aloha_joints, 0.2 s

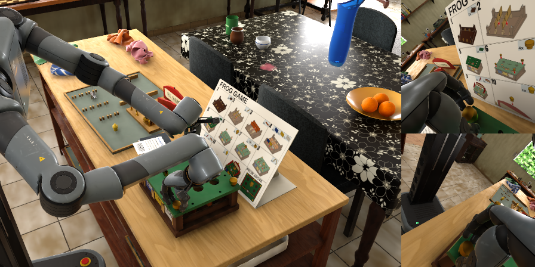R joints 30 55 -32 85 99 -93 -97, 495 -298 132, 0 0 -100, -50 86 1, 32, tips 16 23 123, 26 71 125, 6 71 125, -13 40 67. L joints 66 -6 -69 35 34 -97 129, 635 -11 132, 0 0 -100, -29 -96 -1, 32, tips 16 -23 123, 26 -71 124, 6 -71 124, -13 -40 67. Torso joints 767. Base. Camera 326 -1125 983, 23 78 -58, 96 -29 -1
[1.157, -0.112, -1.210, 0.607, 0.591, -1.699, 2.244, 0.34, 0.016, -0.023, 0.123, 0.026, -0.071, 0.124, 0.006, -0.071, 0.124, -0.013, -0.040, 0.067, 0.523, 0.967, -0.565, 1.491, 1.730, -1.631, -1.700, 0.34, 0.016, 0.023, 0.123, 0.026, 0.071, 0.125, 0.006, 0.071, 0.125, -0.013, 0.040, 0.067, 0.767, 0.000, 0.000, 0.000]

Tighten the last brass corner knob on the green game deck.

[1.157, -0.111, -1.210, 0.607, 0.591, -1.699, 2.243, 0.25, 0.017, -0.028, 0.123, 0.026, -0.067, 0.124, 0.006, -0.067, 0.124, -0.013, -0.040, 0.067, 0.524, 0.966, -0.565, 1.490, 1.730, -1.631, -1.699, 0.24, 0.016, 0.028, 0.123, 0.026, 0.066, 0.125, 0.006, 0.066, 0.125, -0.013, 0.040, 0.067, 0.767, 0.000, 0.000, 0.000]
